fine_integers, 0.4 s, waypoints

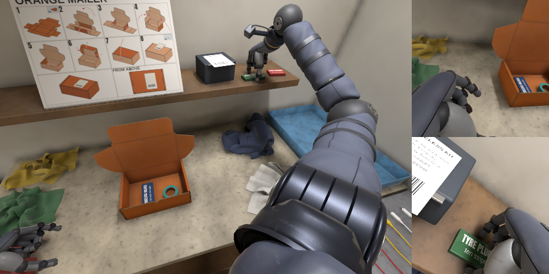R 422 -689 1185, 0 0 -100, 83 -55 0, 36, tips 16 12 124, 15 82 126, 6 44 75, -10 41 66, -21 39 60. L 490 80 972, -26 -64 -72, -93 37 0, 47, tips 15 -4 125, 16 -88 126, 6 -44 74, -10 -41 66, -22 -39 60. Base. Head -48 42. Camera 106 -62 1468, 50 -55 -67, -74 -67 0
42219,-68885,118474,-27689,-14824,-58,3564,1558,1211,12444,1503,8196,12569,629,4354,7468,-962,4058,6617,-2078,3900,5966,49031,8008,97209,13699,-20324,5540,4687,1547,-414,12459,1564,-8841,12588,642,-4362,7393,-999,-4055,6563,-2153,-3882,5961,0,0,0,-8384,7327

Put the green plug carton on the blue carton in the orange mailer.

42216,-68900,118375,-27722,-14724,-46,2747,1473,1799,12446,1499,7610,12572,629,4385,7463,-966,4067,6577,-2137,3898,5976,49042,7984,97198,13700,-20322,5535,4708,1544,-424,12461,1577,-8840,12580,644,-4367,7373,-1002,-4061,6505,-2130,-3879,5969,9,0,3,-8379,7327
